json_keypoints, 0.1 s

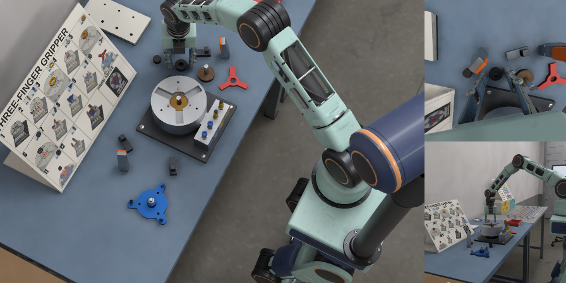R 595 -195 31, 0 0 -100, -86 -50 0, 48. Base. Camera 49 682 1849, 17 -35 -92, -89 -47 1
{"arm": {"points": [595.2, -195.4, 151.0, 624.7, -178.2, 30.9, 565.7, -212.7, 31.0]}, "base": [0.0, 0.0, 0.000]}

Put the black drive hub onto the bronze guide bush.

{"arm": {"points": [595.1, -195.4, 150.9, 607.5, -188.3, 31.0, 583.0, -202.6, 30.9]}, "base": [-0.1, 0.2, 0.000]}
